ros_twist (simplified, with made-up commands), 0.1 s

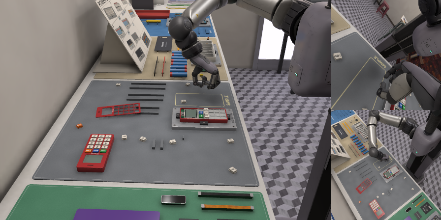R 347 -111 44, 10 6 -99, -97 22 -9, 5, tips 14 27 90, 15 53 92, 5 36 62, -8 34 55. Base. Camera 417 764 473, 5 -86 -50, -100 -6 -1

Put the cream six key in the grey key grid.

twist: {linear: {x: -0.002, y: -0.194, z: 0.004}, angular: {x: -0.08, y: 0.16, z: -0.54}}
gripper: {position: 0.005}
thumb: {thumb_x: 0.000, thumb_y: 0.000, thumb_z: 0.000}
index: {index_x: 0.000, index_y: 0.000, index_z: 0.000}
middle: {middle_x: 0.000, middle_y: 0.000, middle_z: 0.000}
ring: {ring_x: 0.000, ring_y: 0.000, ring_z: 0.000}
cmd_vel: {linear: {x: 0.000, y: 0.000}, angular: {z: 0.00}}
